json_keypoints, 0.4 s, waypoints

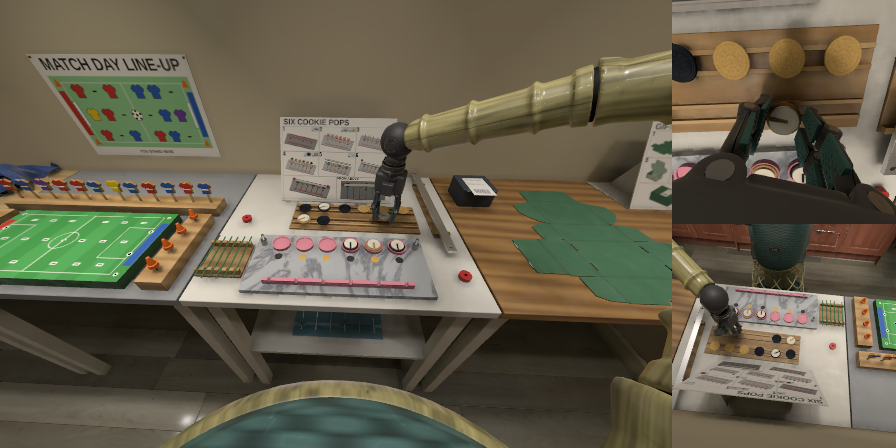R 708 -129 59, 0 0 -100, -34 -94 0, 42. Camera 134 3 503, 75 3 -66, 4 -100 0
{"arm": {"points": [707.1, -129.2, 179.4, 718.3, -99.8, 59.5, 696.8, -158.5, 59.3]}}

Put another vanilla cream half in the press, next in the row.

{"arm": {"points": [674.9, -78.5, 184.5, 669.8, -49.5, 64.4, 680.7, -108.3, 64.6]}}
